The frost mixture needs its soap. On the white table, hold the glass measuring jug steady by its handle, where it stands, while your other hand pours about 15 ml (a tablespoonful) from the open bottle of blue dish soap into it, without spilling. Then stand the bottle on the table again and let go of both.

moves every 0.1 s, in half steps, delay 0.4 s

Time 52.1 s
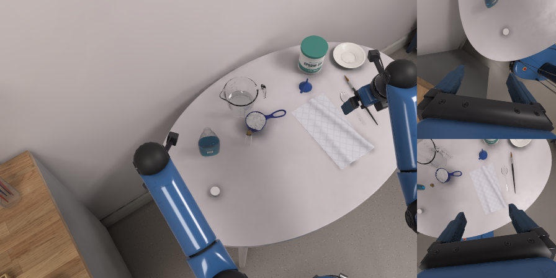C563 R594766408489596526592500539094e612738319 L459766349498599512583509446094e501729277

hold
R500502500 L500502500
R500512500e500512500 L500512500e500512500
R500524500e500526500 L500524500e500526500
R500534500e500538500 L500534500e500538500
R500542500e500542498 L500542500e500542500
R500552500e501544496 L500552500e502544498
R500550500e501542496 L500550500e500542498
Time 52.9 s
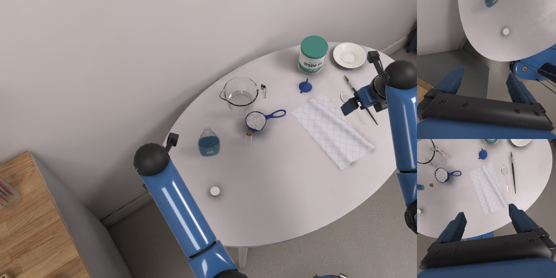C563 R594768408489596526592500539094e612739319 L459769349498599512583509446094e501730276

R500542500e500540498 L500542500e500542498
R500538498e500540500 L500538498e500540500
R500540498e500540500 L500540498e500542498
R500538500e500540500 L500538500e500540500
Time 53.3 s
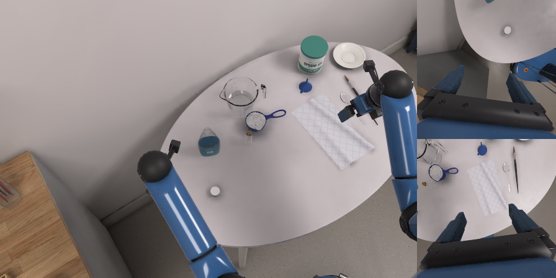C563 R594779408489596526592500539094e612748318 L459779349498599512583509446094e501739276

R500538500e500540500 L500538500e500540500
R500538500e500540500 L500540500e500540500
R500540500e500540500 L500540500e500540500
R500538500e500540500 L500538500e500540500
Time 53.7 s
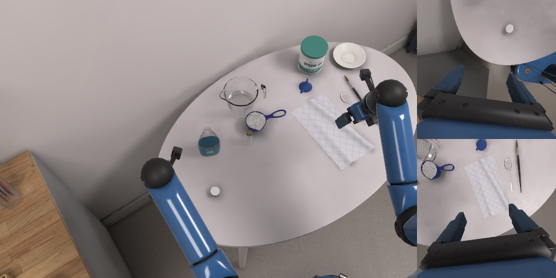C563 R594788408489596526592500539094e612757318 L459788349498599512583509446094e501748276

R500540500e500540500 L502540500e500540500
R500540500e500540500 L502540500e500540500
R500538500e500540500 L500538498e500540500
R500536498e500540500 L500536498e500540500
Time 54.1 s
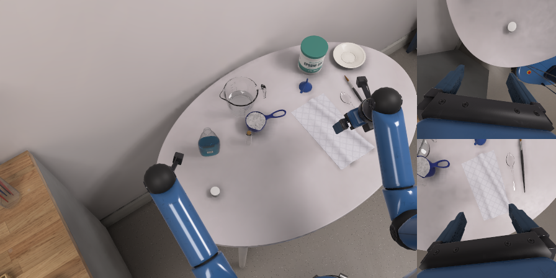C563 R594795408489596526592500539094e612766318 L459796349498599512583509446094e501757276

R500534498e500540502 L500534500e500540500
R500526500e499540504 L500526500e497538504
R500514500e499524504 L500514500e498524502
R500504500
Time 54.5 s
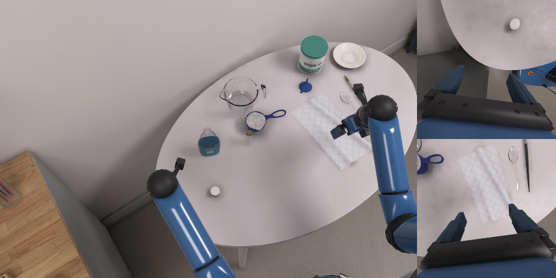C563 R594805408489596526592500539094e612775318 L459806349498599512583509446094e501766276

hold
hold
hold
hold
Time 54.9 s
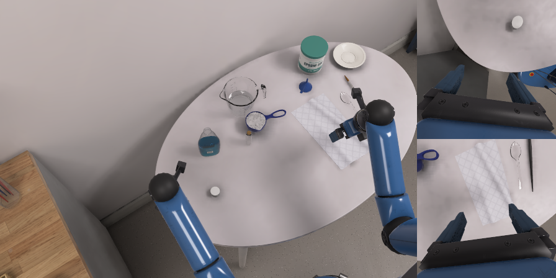C563 R594810408489596526592500539094e612782319 L459810349498599512583509446094e501773277

R482484517503490505500 L511490517513494497500
R462466537508480510460 L524478533526488491500
R446450552512470513460 L533468548539482488500
R436440562513464515460 L539462557548478487500
